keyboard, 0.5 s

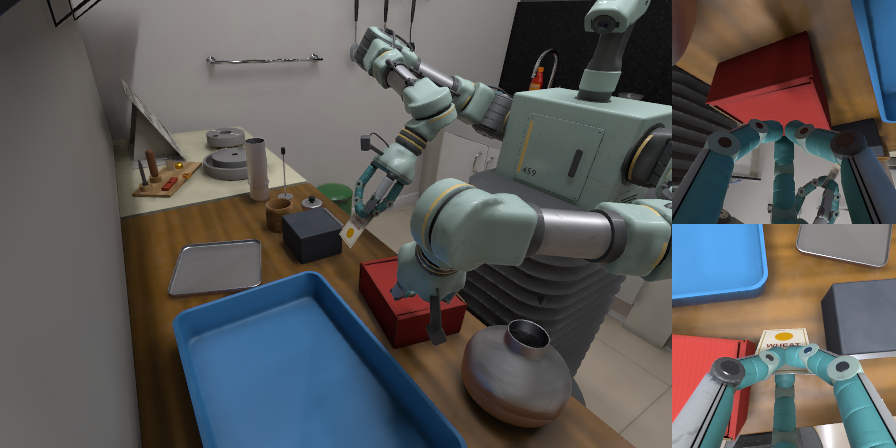R 65 345 662, -53 82 -22, 4 28 96, 0, tips 0 -5 147, 7 4 146, -7 5 147. L 138 373 452, 5 82 57, -89 29 -34, 3, tips 0 10 147, 8 -5 147, -8 -5 147. Base. Camera 503, 1 50 87, 100 -2 0

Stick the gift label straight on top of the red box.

R> d65 f6 s92 e4 L> x1
